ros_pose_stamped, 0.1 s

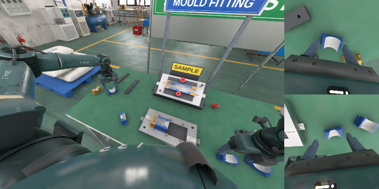R 329 -259 74, 0 1 -100, 16 -99 -1, 84. L 478 438 42, 0 1 -100, -81 59 0, 70. Base. Head 24 46. Camera 103 33 497, 64 28 -72, 40 -91 0
right_pose: {position: {x: 0.3291, y: -0.2588, z: 0.0736}, orientation: {x: -0.997, y: -0.079, z: 0.000, w: 0.004}}
right_gripper: {position: 0.0840}
left_pose: {position: {x: 0.4784, y: 0.4382, z: 0.0415}, orientation: {x: -0.453, y: 0.892, z: 0.004, w: 0.004}}
left_gripper: {position: 0.0695}
base: {forward: 0.0000, left: 0.0000, turn_left: 0.000}
head: {pan: 0.417, tilt: 0.798}

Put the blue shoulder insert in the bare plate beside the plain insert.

right_pose: {position: {x: 0.3290, y: -0.2590, z: 0.0735}, orientation: {x: -0.997, y: -0.079, z: 0.000, w: 0.004}}
left_pose: {position: {x: 0.4790, y: 0.4386, z: 0.0339}, orientation: {x: -0.453, y: 0.892, z: 0.003, w: 0.004}}
left_gripper: {position: 0.0445}
base: {forward: -0.0002, left: 0.0000, turn_left: 0.000}
